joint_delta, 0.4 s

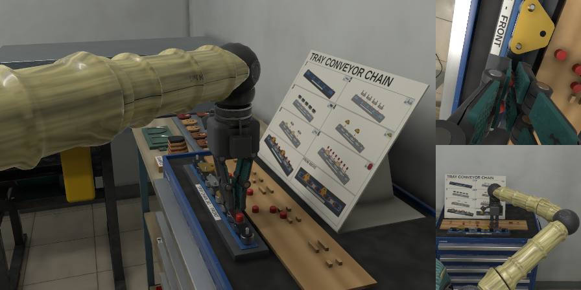R joints 124 47 65 105 -68 -85 -45, 713 -225 1028, 0 0 -100, 99 12 0, 7. Torso joints 537. Camera 569 -935 1400, 15 92 -35, 99 -17 -1

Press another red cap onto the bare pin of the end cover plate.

R495501495502496508500493
